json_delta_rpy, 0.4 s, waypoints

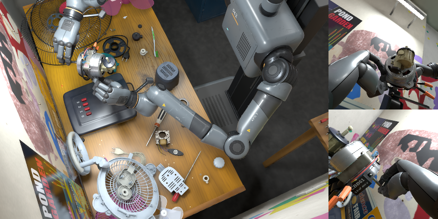R 766 -61 400, 36 37 -86, 46 73 50, 2, tips 16 37 123, 24 56 125, 6 55 124, -14 43 56. L 698 23 371, 60 -79 12, -51 -49 -71, 0, tips 18 -36 107, 24 -53 108, 6 -44 66, -13 -41 58. Base. Camera 676 587 1384, -16 -35 -93, -94 33 4

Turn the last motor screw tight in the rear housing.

{"right": {"position": {"x": 0.2, "y": 0.0, "z": -0.4}, "rotation": {"roll": -0.3, "pitch": -0.7, "yaw": 0.2}, "grip": 0.00, "thumb": {"thumb_x": 2.9, "thumb_y": 17.8, "thumb_z": -6.8}, "index": {"index_x": -0.8, "index_y": -10.1, "index_z": -3.8}, "middle": {"middle_x": 0.0, "middle_y": -5.4, "middle_z": -2.4}, "ring": {"ring_x": 0.2, "ring_y": -0.4, "ring_z": 0.4}}, "left": {"position": {"x": 1.7, "y": -2.2, "z": 0.9}, "rotation": {"roll": 0.2, "pitch": -0.2, "yaw": 0.1}, "thumb": {"thumb_x": 0.0, "thumb_y": 1.0, "thumb_z": 0.0}, "index": {"index_x": 0.0, "index_y": -1.0, "index_z": 0.0}, "middle": {"middle_x": 0.0, "middle_y": 0.0, "middle_z": -0.9}, "ring": {"ring_x": -0.1, "ring_y": -0.4, "ring_z": 0.2}}, "base": {"forward": -0.1, "left": 0.0, "turn_left": 0.0}}
